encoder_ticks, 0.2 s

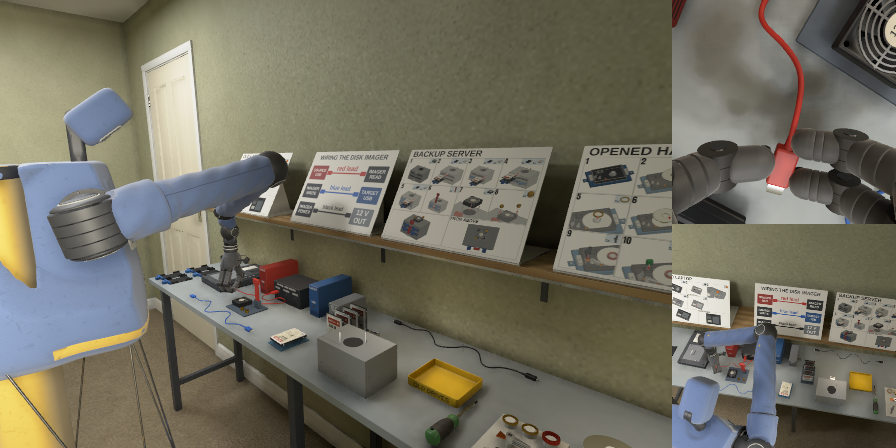R joints 103 -19 -111 92 -62 11 -20, 524 383 34, -2 3 -100, -75 -66 0, 10, tips 0 -18 158, 15 14 159, -15 15 160. Torso joints 621. Base. Camera 142 -1267 621, 47 86 -18, 87 -48 -3
3218,1831,781,3095,1342,2178,1823,10,0,-18,158,15,14,159,-15,15,160,621,0,0,2048

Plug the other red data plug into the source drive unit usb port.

3228,1844,811,3103,1311,2181,1913,0,0,-13,156,15,11,158,-15,8,158,620,0,0,2048
